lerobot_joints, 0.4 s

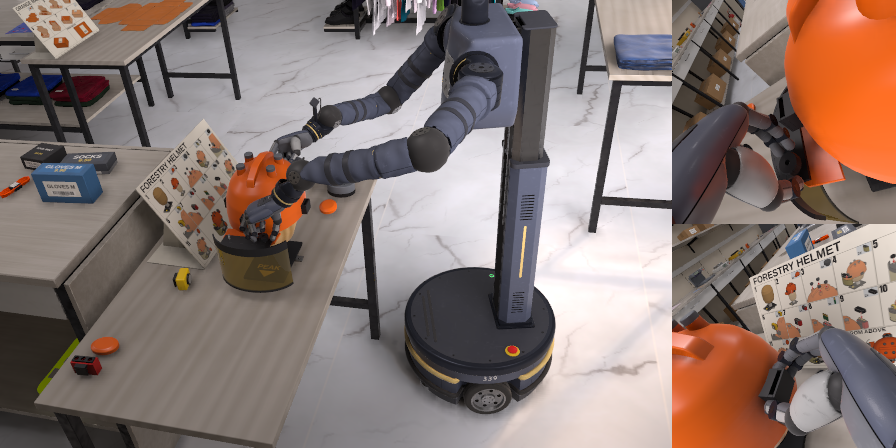R joints 37 13 -52 93 11 -40 102, 609 109 225, 21 88 -42, 97 -24 0, 29, tips 15 25 124, 25 69 125, 7 69 125, -10 42 56, -22 42 51. L joints 93 65 -110 86 70 -33 32, 632 407 200, 10 -1 -100, -99 6 -10, 30, tips 15 -24 124, 24 -69 126, 6 -69 126, -10 -41 60, -22 -40 54. Torso joints 736. Base. Camera 340 1726 1163, 6 -81 -58, -100 -2 -9
{"right_j1.pos": 37.4, "right_j2.pos": 12.7, "right_j3.pos": -52.0, "right_j4.pos": 92.9, "right_j5.pos": 11.1, "right_j6.pos": -39.8, "right_j7.pos": 101.5, "right_grip.pos": 31, "right_thumb_x.pos": 15.5, "right_thumb_y.pos": 24.5, "right_thumb_z.pos": 124.4, "right_index_x.pos": 24.7, "right_index_y.pos": 68.7, "right_index_z.pos": 125.3, "right_middle_x.pos": 7.5, "right_middle_y.pos": 68.9, "right_middle_z.pos": 125.2, "right_ring_x.pos": -10.4, "right_ring_y.pos": 42.3, "right_ring_z.pos": 55.8, "right_little_x.pos": -22.1, "right_little_y.pos": 42.0, "right_little_z.pos": 50.8, "left_j1.pos": 92.8, "left_j2.pos": 65.0, "left_j3.pos": -110.2, "left_j4.pos": 86.4, "left_j5.pos": 70.4, "left_j6.pos": -33.0, "left_j7.pos": 31.7, "left_grip.pos": 31, "left_thumb_x.pos": 15.5, "left_thumb_y.pos": -23.9, "left_thumb_z.pos": 124.4, "left_index_x.pos": 23.6, "left_index_y.pos": -68.7, "left_index_z.pos": 125.6, "left_middle_x.pos": 6.3, "left_middle_y.pos": -69.3, "left_middle_z.pos": 125.6, "left_ring_x.pos": -9.8, "left_ring_y.pos": -41.5, "left_ring_z.pos": 60.3, "left_little_x.pos": -21.9, "left_little_y.pos": -40.4, "left_little_z.pos": 54.5, "t1.pos": 735.8, "forward.pos": 0.0, "left.pos": 0.0, "turn_left.pos": 0.0}

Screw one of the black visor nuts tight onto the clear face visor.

{"right_j1.pos": 37.4, "right_j2.pos": 12.7, "right_j3.pos": -52.0, "right_j4.pos": 92.8, "right_j5.pos": 11.3, "right_j6.pos": -39.8, "right_j7.pos": 101.3, "right_grip.pos": 15, "right_thumb_x.pos": 20.0, "right_thumb_y.pos": 68.9, "right_thumb_z.pos": 103.4, "right_index_x.pos": 21.0, "right_index_y.pos": 44.9, "right_index_z.pos": 116.3, "right_middle_x.pos": 5.4, "right_middle_y.pos": 46.0, "right_middle_z.pos": 115.1, "right_ring_x.pos": -10.7, "right_ring_y.pos": 42.5, "right_ring_z.pos": 55.7, "right_little_x.pos": -21.7, "right_little_y.pos": 42.0, "right_little_z.pos": 50.6, "left_j1.pos": 87.1, "left_j2.pos": 65.4, "left_j3.pos": -103.1, "left_j4.pos": 91.3, "left_j5.pos": 51.3, "left_j6.pos": -41.9, "left_j7.pos": 59.5, "left_grip.pos": 31, "left_thumb_x.pos": 15.0, "left_thumb_y.pos": -24.1, "left_thumb_z.pos": 124.4, "left_index_x.pos": 23.7, "left_index_y.pos": -68.7, "left_index_z.pos": 125.6, "left_middle_x.pos": 6.3, "left_middle_y.pos": -69.5, "left_middle_z.pos": 125.5, "left_ring_x.pos": -9.8, "left_ring_y.pos": -40.8, "left_ring_z.pos": 64.8, "left_little_x.pos": -21.9, "left_little_y.pos": -40.4, "left_little_z.pos": 57.5, "t1.pos": 735.7, "forward.pos": 0.0, "left.pos": 0.0, "turn_left.pos": 0.0}
